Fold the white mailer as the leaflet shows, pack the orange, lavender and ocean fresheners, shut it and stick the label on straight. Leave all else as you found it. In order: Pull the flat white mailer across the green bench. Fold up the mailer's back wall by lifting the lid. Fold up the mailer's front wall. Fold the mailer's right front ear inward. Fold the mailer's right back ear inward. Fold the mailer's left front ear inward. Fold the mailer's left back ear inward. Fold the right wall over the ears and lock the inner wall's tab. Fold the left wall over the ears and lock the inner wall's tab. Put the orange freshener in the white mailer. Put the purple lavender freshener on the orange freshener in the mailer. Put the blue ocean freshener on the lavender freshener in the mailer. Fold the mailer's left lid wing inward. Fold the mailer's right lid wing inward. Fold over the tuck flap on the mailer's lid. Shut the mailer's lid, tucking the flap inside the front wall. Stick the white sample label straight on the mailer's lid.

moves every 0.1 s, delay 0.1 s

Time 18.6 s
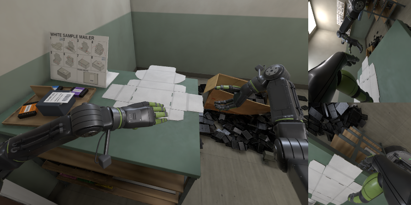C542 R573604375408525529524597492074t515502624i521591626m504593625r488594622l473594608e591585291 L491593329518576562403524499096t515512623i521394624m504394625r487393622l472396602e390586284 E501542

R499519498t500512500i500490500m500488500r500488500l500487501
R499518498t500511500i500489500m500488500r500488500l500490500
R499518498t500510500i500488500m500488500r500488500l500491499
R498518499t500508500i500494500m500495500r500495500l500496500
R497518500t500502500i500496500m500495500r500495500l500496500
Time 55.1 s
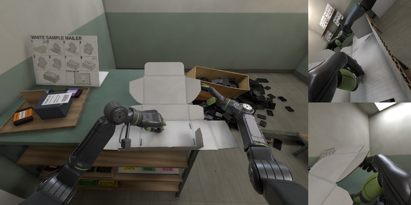C542 R550610384412542523486431571078t515500624i521593625m504593625r487594622l472595607e579604286 L498621340518595527403522487000t514456621i520445624m504443625r488441622l472439609e423616279 E501542

R499499500 Lt501505502i500499501m500499500
R500499500500500500500 Lt501506502
Lt501507502i500498501
hold
R499500501
hold
R499501502 Lt502506502i501498501
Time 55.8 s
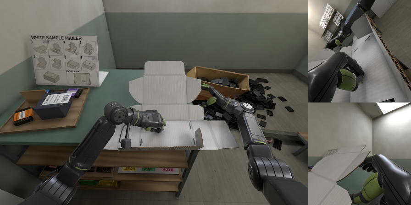C542 R549609383412542522483428568078t515500624i521593625m504593625r487594622l472595607e578602287 L498621340518595527403522487000t514456621i520445624m504442625r488441622l472439609e423616279 E501542

R499501503 Lt502505502
R499501502 Li501499501
Lt502504502m500501500
hold
hold
R499497498506497498500 Lt501505502
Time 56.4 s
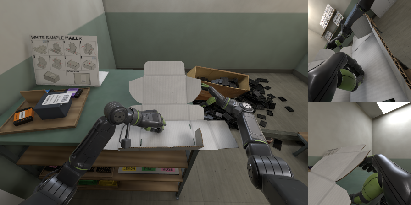C542 R549610384412542522483429568078t515500624i521593625m504593625r487594622l472595607e578602288 L498620340518595527403522487000t514456621i520445624m504443625r488441622l472439609e423616279 E501542

R499495496510494496500t500495500i500505500m500505500r500505500l500504498 Lt501506502i501498501m500499500
R500495493503496499500t500494500i500506500m500506500r500506500
R501497489493499502500i500506500l500504498 Lt501507503
R502499486488501503500i500502500
R502499486486502503500t501506500i500495500m500495500r501495500l500498501 Lt501506502
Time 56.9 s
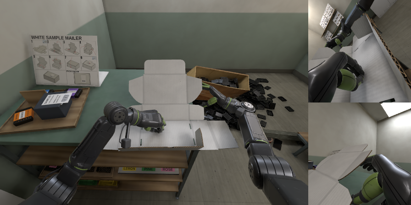C542 R549608380411542519479427565090t514494624i521600625m504599625r487599622l473597606e579602287 L499620340518595527403522487000t514456621i521445624m504442625r488441622l472439609e423616278 E501542

R501501489483502504500
R499502492480502505500i500495500m500495500r500495500 Lt501507502
R498503493479502505500t500508501i500496501m500497500
R498504493479502505500t500500501i500499500m500499500e514501489 Lt501506502
R499503493479502504500t501499500 Lt501505502
